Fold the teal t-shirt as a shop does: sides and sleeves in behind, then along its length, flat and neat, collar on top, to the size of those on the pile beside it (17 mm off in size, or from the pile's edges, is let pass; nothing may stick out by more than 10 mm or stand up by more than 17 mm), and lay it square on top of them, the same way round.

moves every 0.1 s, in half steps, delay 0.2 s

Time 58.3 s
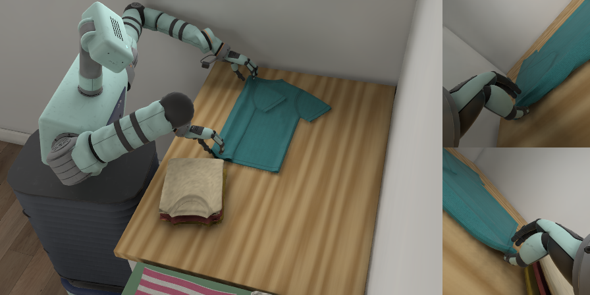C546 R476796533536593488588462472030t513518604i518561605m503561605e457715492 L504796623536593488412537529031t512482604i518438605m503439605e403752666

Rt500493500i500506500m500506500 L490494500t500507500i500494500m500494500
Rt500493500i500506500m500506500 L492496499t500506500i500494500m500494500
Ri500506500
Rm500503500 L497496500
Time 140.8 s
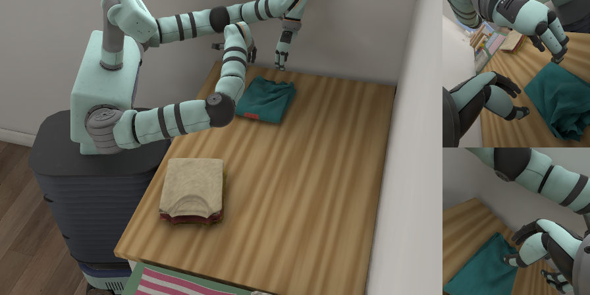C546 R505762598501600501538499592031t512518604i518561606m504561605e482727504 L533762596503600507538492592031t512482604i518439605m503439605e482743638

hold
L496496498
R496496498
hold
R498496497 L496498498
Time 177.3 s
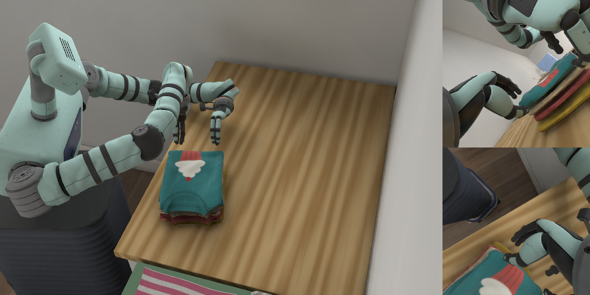C546 R448780531492562422506579562027t513520604i518559605m504559605e436730479 L478780528492560420506580560027t513480605i518441605m503441605e420791602

R498472507512500498500t500499500 L496470508510500500500
R498472504512498498500 L498470507512500498500
R498472504512498498500i500501500m500501500 L498474504509500498500t500501500i500499500m500499500
R498476501510500500500 L498476501507500499500
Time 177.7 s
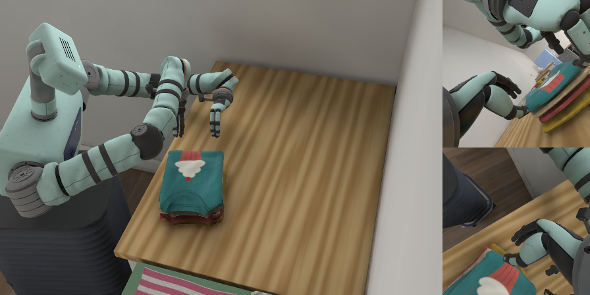C546 R448774533493568427507573568029t513519604i518560605m504560605e436728478 L478774531493565425505576565028t513481605i518440605m503440605e421787605

R497480500508500501500 L498480501507498499500
R497484500507500499500 L498484501
R497488500 L497486500504500499500
R499492498
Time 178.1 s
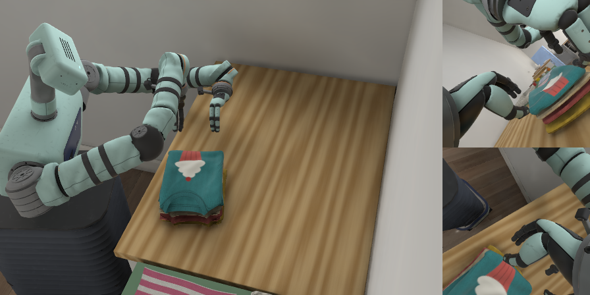C546 R448770534494573432507568573030t513518604i518561605m504561606e437726475 L478770532494570428505572569030t513482605i518439605m503439605e423782608

hold
hold
R497492490503502500500t500499500
R498486478506506501500t500498500i500502500m500502500
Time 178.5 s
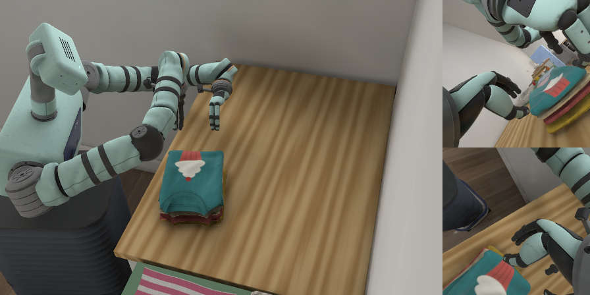C546 R448769534494574433507567574030t513518604i518561605m504561606e437726475 L478769532494571430506571571030t513482605i518439605m503439605e424781608

R502480468509510498500e513502462
R503476459510514497500t500497500i500503500m500502500
R504472451512518498500
R503470446513520500500t500497500i500502500m500502500
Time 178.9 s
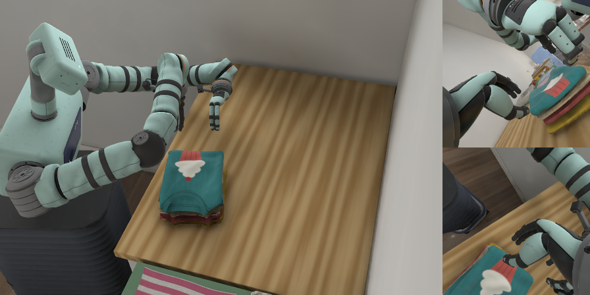C546 R448767529491577437512563577033t513517604i518562605m504562606e439725469 L478769532494571429506571570030t513482605i518439605m503439605e424781608

R505472445513520497500
R505476445513520497500t500498500i500502500m500502500
R502482445512520498500
R502486445510520497500t500498500m500502499
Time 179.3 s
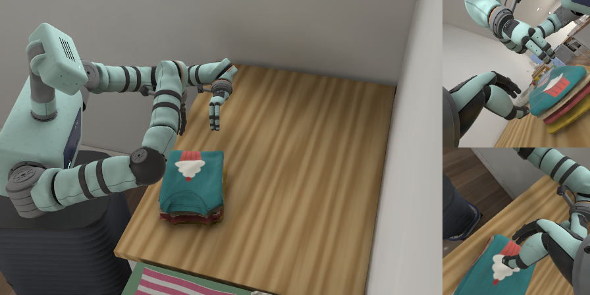C546 R450761518484584447525555580038t512514604i518564605m504564606e441723453 L478769532494571429505571570030t513482605i518439605m503439605e423781608

R503492446511522494500i500501500
R503496446511522494500i500502500m500502500e492516435
R503496446509520495500
R502496448509520495500t500498500
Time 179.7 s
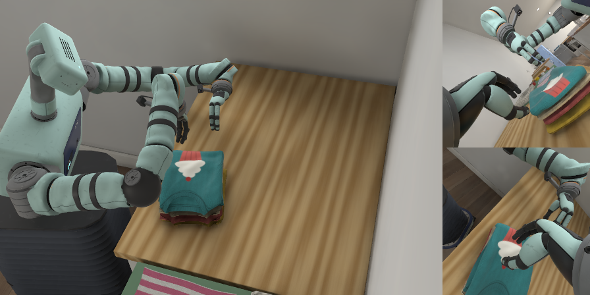C546 R450759507480589458540546579041t512512604i518566605m504566605e439722437 L478769532494571429505571570030t513482605i518439605m503439605e423781608

R502496448511522494500m500501500
R502498448511522494500i500501500m500501500
R502498448508520494500m500501500
R502498448508520494500t501499500i500502500m500501500
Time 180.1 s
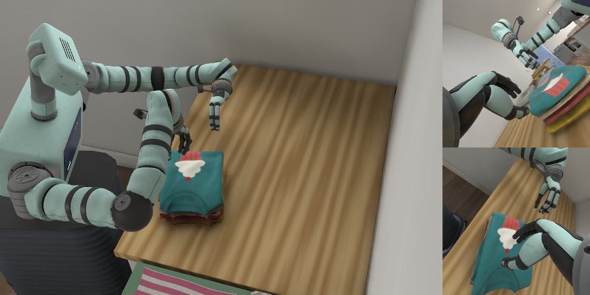C546 R451760495478593470554538575044t512511604i518567605m504568605e436725422 L478769532494571429505571570030t513482605i518439605m503439605e423781608

R500498449508520494500m500501500
R500500449507522492500t500498500m500501500
R502500448507522492500m500501500
R500500449507520492500i500501500m500501500e464516452
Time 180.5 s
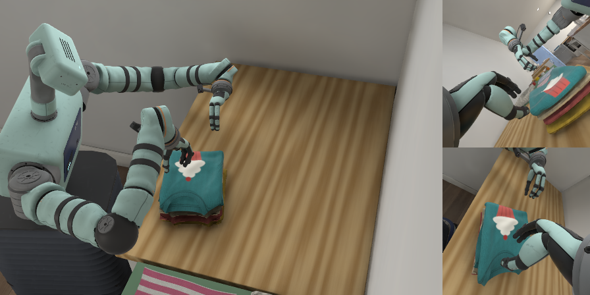C546 R452760484479595479568530567046t513510604i518569605m504569605e429726409 L478769532494571430505571570030t513482605i518439605m503439605e423781608

R498502450507522492500m500501500
R500504452505522491500m500501500
R500504452505522491500
R500504452505522491500
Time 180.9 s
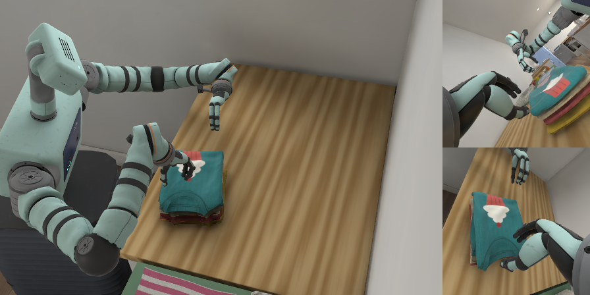C546 R453761473482598488580522556049t513509604i518570605m504570605e420728397 L478769532494571430506571571030t513482605i518439605m503439605e423781608

R499504454504520492500
R499504460503518495500
R498504468503514495500
R498502476501512494500
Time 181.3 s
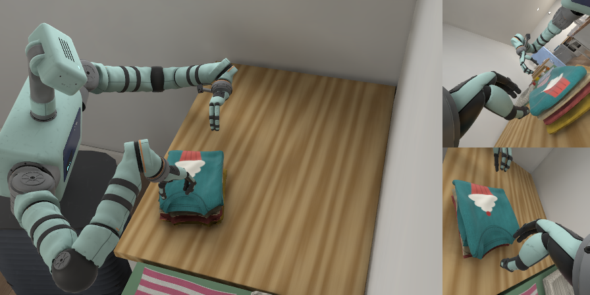C546 R453762463487599494589514543049t513509604i518570605m504570605e410728388 L478769532494571430506571571030t513482605i518439605m503439605e423781608

R499500483500510497500
R498500488500506497500
R499500493
R498498497
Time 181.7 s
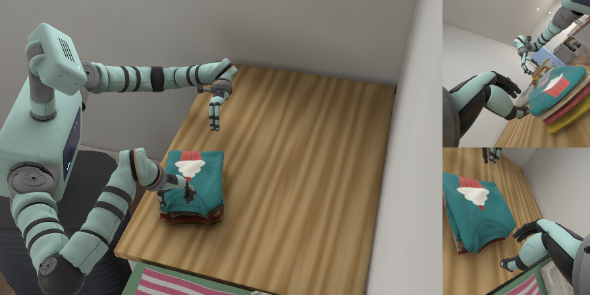C546 R453764458490599497593511536049t513509604i518570605m504570605e404728385 L478769532494571430506571571030t513482605i518439605m503439605e423781608

R497496500
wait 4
R497498502
hold
R498496501
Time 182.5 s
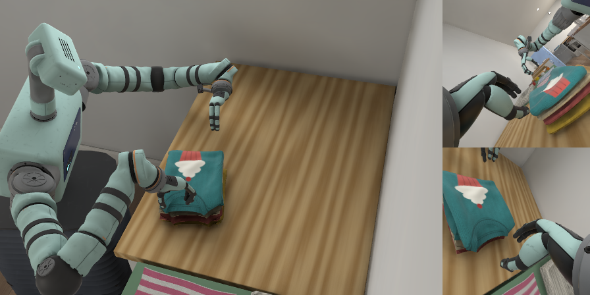C546 R453764457490599497593510535049t513509604i518570605m504570605e403728384 L478769532494571430506571571030t513482605i518439605m503439605e423781608

hold
hold
L500494500503498500500
L500492497506494501500t500501500i500499500m500499500
L499488496510492500500
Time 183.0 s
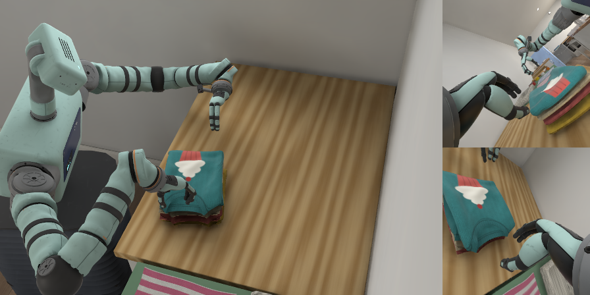C546 R453764458490599497593510535049t513509604i518570605m504570605e403728384 L478769532494571430505571571030t513482605i518439605m503439605e423781608

L501486494514490499500t500502500i500499500m500499500
L504484492517486499500i500499500
L505484491519484498500t500502500i500498500m500498500
L504484489520484499500
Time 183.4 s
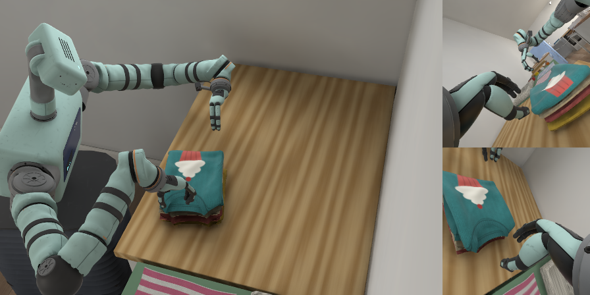C546 R453764458490599497593510535049t513509604i518570605m504570605e403728384 L479768531498576435501565576032t513483605i518438605m503438605e424778610

L503484488520484502500t500502500
L504484489520482502500i500499500
L506486488520482502500i500499500m500499500
L504488486520484502500i500499500
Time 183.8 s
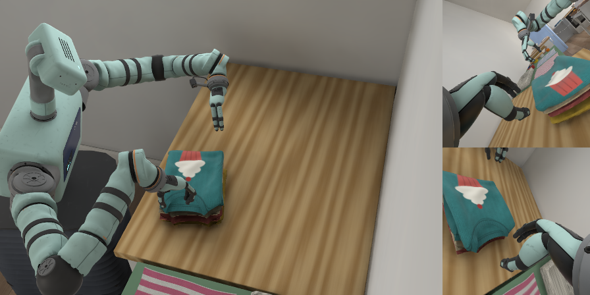C546 R453764458490599496593510535049t513509604i518570605m504570605e403728384 L480765529505585447491553584035t512485604i518437605m503437605e426770612

L504488486520484502500t500502500i500498500m501498500
L503488485518484503500
L505488483519484505500t500502500i500498500m500498500
L505490483519484505500
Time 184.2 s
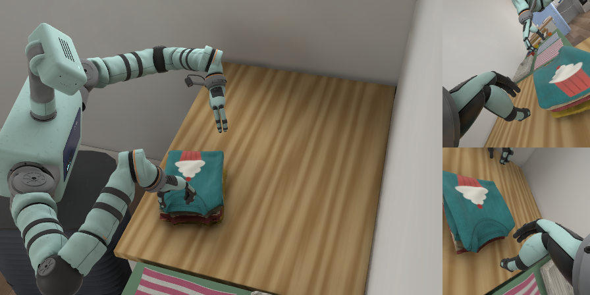C546 R453764458490599496593510535049t513509604i518570605m504570605e403728384 L482763526509592462479539590038t512486604i518435605m503435605e430761612

L505490483518484506500t500502500i500498500m500498500
L506492485518482506500
L508494484518482506500
L506494482517484509500t501501500i500499500m500499500
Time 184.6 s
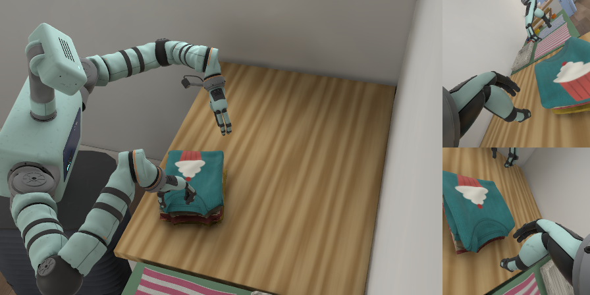C546 R453764457490599496593510535049t513509604i518570605m504570605e403728384 L484762523508597477466524591042t512488604i518433605m503433605e434753609

L506494482517484509500t501502500i500498500m500498500
L506496482516484508500
L506496482516484508500t500502500i500498500m500498500
L506496482516482510500
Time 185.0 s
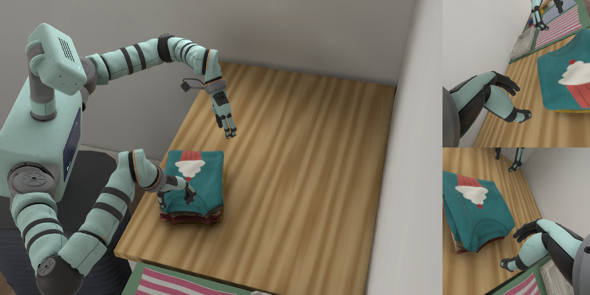C546 R453764457490599496593510535049t513509604i518570605m504570605e403728384 L486762520504600492453509588045t513489605i518432605m504432605e439745603

L507498479516482510500t500502500
L505498478516484510500i500499500m500499500
L507500479516484510500t500502500i500498500m500498500
L508500478514484512500
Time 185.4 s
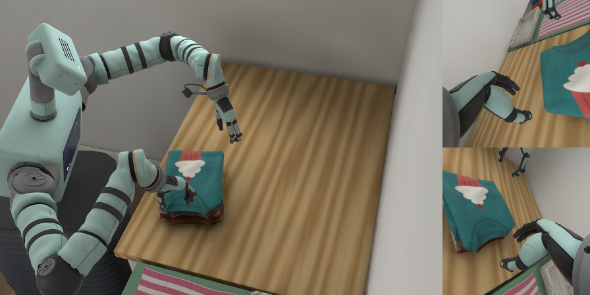C546 R453764457490599496593510535049t513509604i518570605m504570605e403728384 L488762516496600504441494581048t513491605i518430605m504430605e443738595

L507500477514484512500t500502500i500498500m500498500
L507502477514482512500
L507504477513482513500t500502500i500498500m500498500
L507504477513484513500m500499500
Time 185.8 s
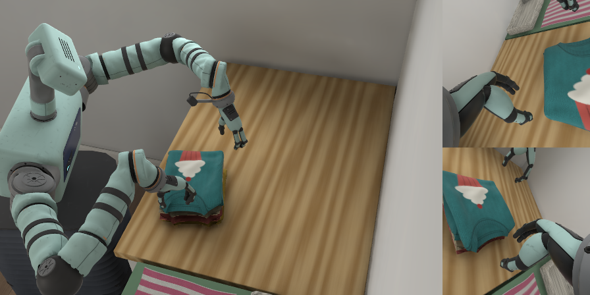C546 R453764457490599496593510535049t513509604i518570605m504570605e403728384 L489762511485598515433479571052t513493605i518428605m504428605e446732584

L507504477513484513500t500502500m500498500
L507504474511482514500m500499500
L507504474510482515500t500502500i500498500m500498500
L507506477510484512500m500499500
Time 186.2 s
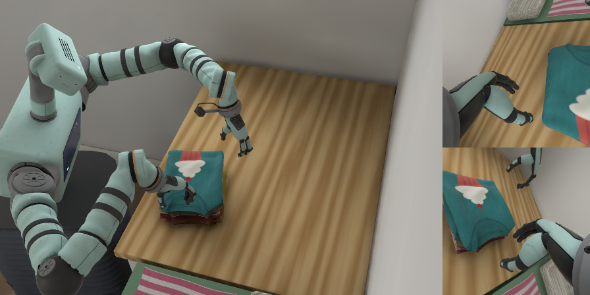C546 R453764457490599497593510535049t513509604i518570605m504570605e403728384 L491764505473594522427465559055t513495605i518427605m504427605e447728571

L505506481509486511500m500499500
L505504483506490511500
L503502488503492507500t500501500m500499500
L501502492504494505500
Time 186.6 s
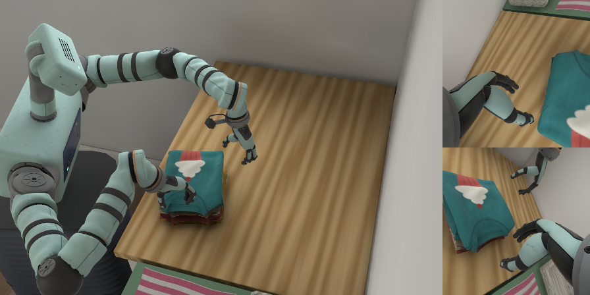C546 R453764457490599497593510535049t513509604i518570605m504570605e403728384 L493766500459588525425452546058t513496605i518425605m504425605e447727557

L499500496502494503500
L497498500
hold
L495498504
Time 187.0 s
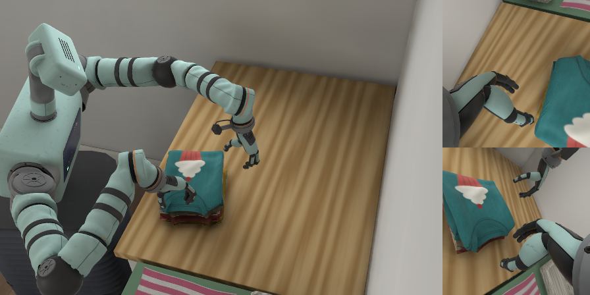C546 R453764457490599497593510535049t513509604i518570605m504570605e403728384 L494766497453585525426447541059t513497605i518425605m503424605e445727548

hold
hold
hold
hold
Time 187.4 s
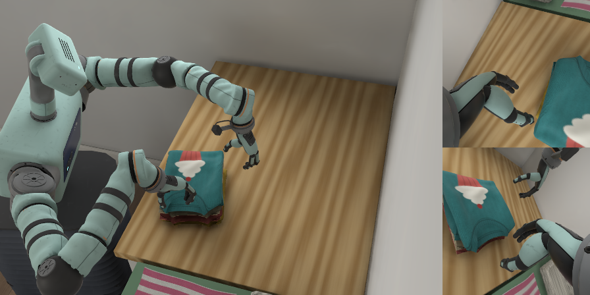C546 R453764457490599497593510535049t513509604i518570605m504570605e403728384 L494767497453585525425447540060t513497605i518425605m503424605e445727548

hold
L495496507
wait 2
L497498502
hold
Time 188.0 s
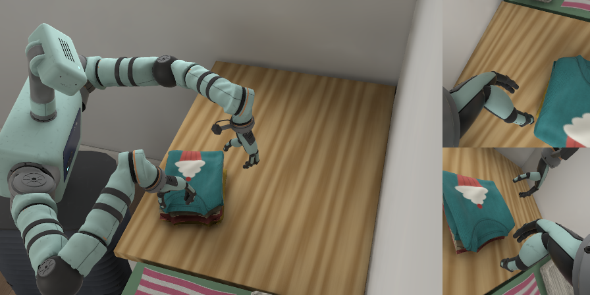C546 R453764457490599497593510535049t513509604i518570605m504570605e403728384 L494767497453585525425447540060t513497605i518425605m503424605e445727549

B497500500
B486500500
R494496502500500500500 B472500500
R487490503 B458500500
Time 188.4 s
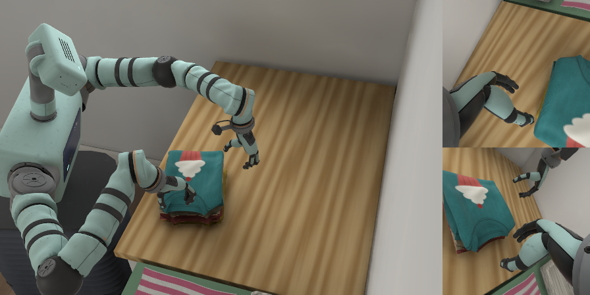C546 R453764457490599497593510535049t513509604i518570605m504570605e402728384 L493767497453585525426447540060t513497605i518425605m503424605e445727549

B449500500
B445500500
B447500500
B453500500
